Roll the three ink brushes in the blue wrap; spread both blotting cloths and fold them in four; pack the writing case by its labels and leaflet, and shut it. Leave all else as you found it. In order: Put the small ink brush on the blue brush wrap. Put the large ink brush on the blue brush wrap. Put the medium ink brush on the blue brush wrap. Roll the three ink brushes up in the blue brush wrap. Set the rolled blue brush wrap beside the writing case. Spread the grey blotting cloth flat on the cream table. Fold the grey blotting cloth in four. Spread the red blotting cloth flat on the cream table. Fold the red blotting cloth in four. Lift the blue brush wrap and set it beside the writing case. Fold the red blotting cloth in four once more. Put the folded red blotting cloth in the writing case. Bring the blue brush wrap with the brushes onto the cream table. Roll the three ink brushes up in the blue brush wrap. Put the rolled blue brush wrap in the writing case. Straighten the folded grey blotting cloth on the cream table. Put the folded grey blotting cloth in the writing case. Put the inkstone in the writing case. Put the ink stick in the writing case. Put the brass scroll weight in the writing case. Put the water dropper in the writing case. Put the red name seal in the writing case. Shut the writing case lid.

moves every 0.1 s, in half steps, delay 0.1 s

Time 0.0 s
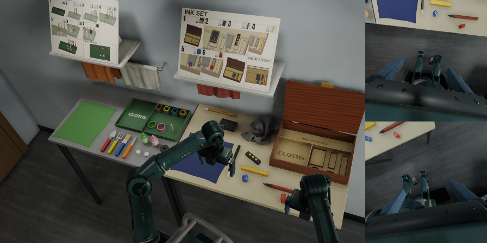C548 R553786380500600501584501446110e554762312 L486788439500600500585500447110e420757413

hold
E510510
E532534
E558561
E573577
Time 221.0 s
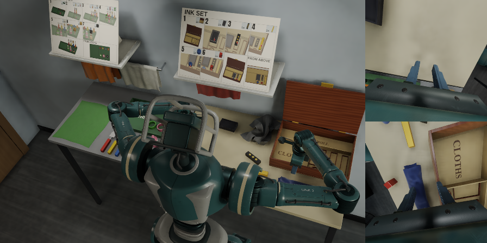C548 R568855479491600504541500591053e589793403 L463859536507600496459499409032e385790531

R462486562503500507500 L589506513
R462492562505500507500 L584506512
R463500564505500507500 L582508513
R463508570505500507495 L583510515503500501500
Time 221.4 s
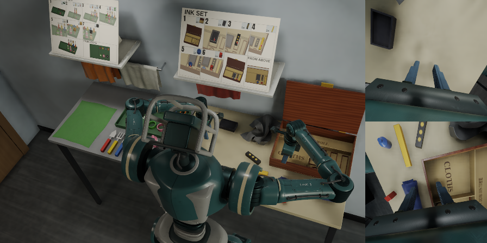C548 R560853492487599506541500591050e588798416 L481861538506600496459499409035e403793534

R462516579503500507500 L588516515e592506499
R462522584504500509500 L589518514e596508493
R461528586506500509500 L589520514e593512485
R462530584506500509496 L585522514500500500500
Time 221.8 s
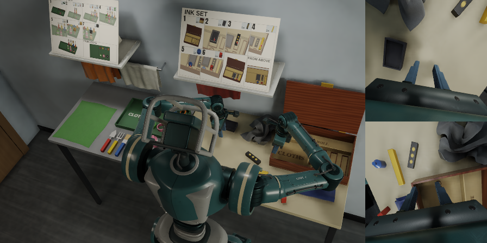C548 R552857509481598508541500591045e584803432 L499864541505600497459499409035e423795533

R466530578505500507500 L578522513
R471528569505500507500 L569520512
R477522556504500505500 L553514509502500499500
R484514541501500504500 L538510509
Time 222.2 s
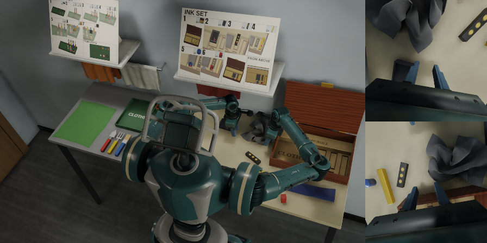C548 R545863523476596511541500591041e577808444 L514868543505600497459499409035e440798527

R491506521 L521506505
R497502508
hold
hold
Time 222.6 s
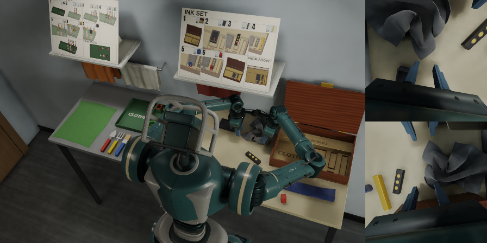C548 R544864526475596511541500591041e576808447 L517869544505600497459499409035e443799525

R497504499502500499494 L506504504501500502500
R496510500500500500488 L515508505501500504495
R494516500 L520514503
R492516501500500500495 L523516504501500504500
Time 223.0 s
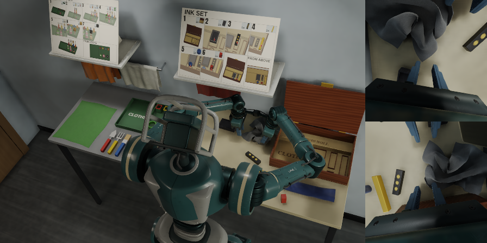C548 R544866526475596511541500591029e575809447 L519871545503600498459499409030e447799522

R490518502 L519516505
R490518502 L516516502503500501500
R491522504 L510518503503500501500
R493524503 L506518500501500502497
